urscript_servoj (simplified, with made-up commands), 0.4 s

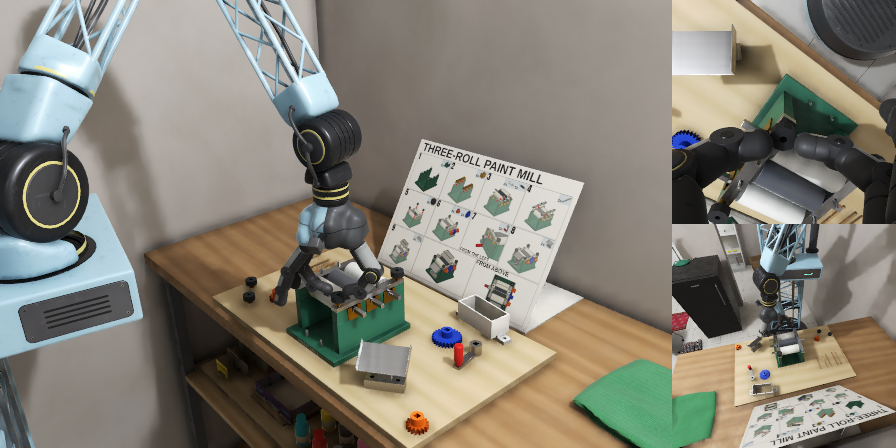R joints -35 38 -50 135 60 33 162, 503 -62 144, 0 0 -100, -69 73 0, 18, tips 0 -22 158, 30 95 176, 0 19 160, -30 95 176. Torso joints 578. Base. Camera 84 -971 720, 39 83 -41, 89 -44 -6
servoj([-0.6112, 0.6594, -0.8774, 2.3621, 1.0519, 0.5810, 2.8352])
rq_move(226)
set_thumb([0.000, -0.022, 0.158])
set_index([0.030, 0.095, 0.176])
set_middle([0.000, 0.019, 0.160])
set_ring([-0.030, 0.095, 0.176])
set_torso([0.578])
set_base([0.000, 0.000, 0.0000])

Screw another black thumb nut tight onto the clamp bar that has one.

servoj([-0.6113, 0.6622, -0.8775, 2.3619, 1.0549, 0.5799, 2.8425])
rq_move(215)
set_thumb([0.000, -0.025, 0.158])
set_index([0.030, 0.094, 0.176])
set_middle([0.000, 0.023, 0.160])
set_ring([-0.030, 0.094, 0.176])
set_base([0.000, 0.000, 0.0001])
